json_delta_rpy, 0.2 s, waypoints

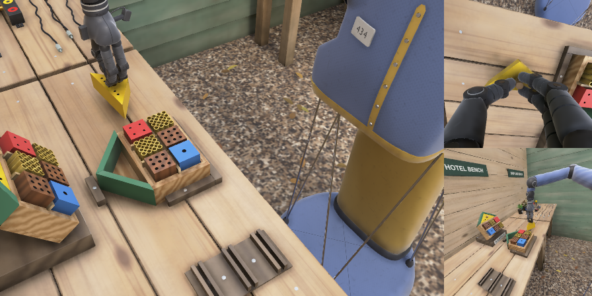R 614 -438 106, 0 5 -100, -8 100 5, 3, tips 0 -16 176, 15 9 178, -15 11 178. Camera 899 483 797, -39 -57 -72, -83 56 1

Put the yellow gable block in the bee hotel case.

{"arm": {"position": {"x": 4.7, "y": 13.5, "z": 28.2}, "rotation": {"roll": 0.1, "pitch": 0.1, "yaw": 15.6}, "grip": 0.00, "thumb": {"thumb_x": 0.0, "thumb_y": 5.5, "thumb_z": -2.5}, "index": {"index_x": 0.0, "index_y": -2.9, "index_z": -1.9}, "middle": {"middle_x": 0.0, "middle_y": -4.4, "middle_z": -2.0}}}
